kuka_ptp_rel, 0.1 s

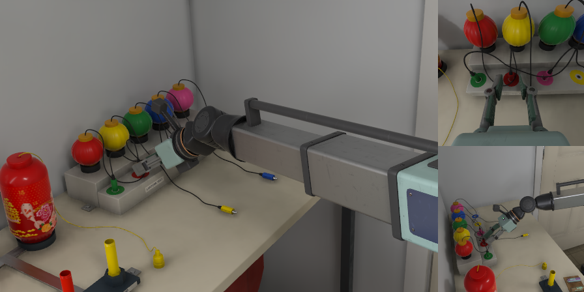R joints 21 80 162 181 37 -31 -45, 977 -290 70, 84 0 -55, 0 -100 0, 33. Torso joints 601. Camera 93 625 733, 54 -71 -45, -81 -58 -6

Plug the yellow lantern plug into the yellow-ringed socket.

PTP_REL {A1 -0.04, A2 1.94, A3 1.7, A4 1.6, A5 -5.51, A6 -7.07, A7 4.80}
